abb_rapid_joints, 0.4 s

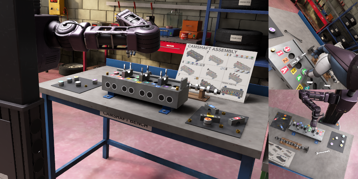R joints 125 88 -108 136 74 -78 44, 390 -294 226, 2 -8 -100, 100 6 1, 50, tips 13 8 105, 19 71 106, 5 71 105, -9 34 55, -19 34 49. Torso joints 645. Base. Camera -766 -761 445, 89 34 -31, 37 -93 5
MoveAbsJ [125.2,88.4,-107.5,136.4,73.9,-77.7,44.5], vmax, fine, tool0;
g_MoveTo 50.1;
Set_thumb [12.7,8.1,104.6];
Set_index [19.4,70.8,105.6];
Set_middle [4.9,70.7,105.2];
Set_ring [-8.6,33.5,55.3];
Set_little [-18.5,33.7,49.2];
Set_torso [645.3];
Set_base [0.0,0.0,0.0];

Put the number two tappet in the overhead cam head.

MoveAbsJ [124.8,93.3,-106.4,136.7,71.0,-82.1,44.6], vmax, fine, tool0;
g_MoveTo 50.5;
Set_thumb [12.7,8.2,104.6];
Set_middle [5.7,70.7,105.2];
Set_ring [-8.5,33.5,54.7];
Set_little [-18.4,33.7,49.3];
Set_torso [646.5];
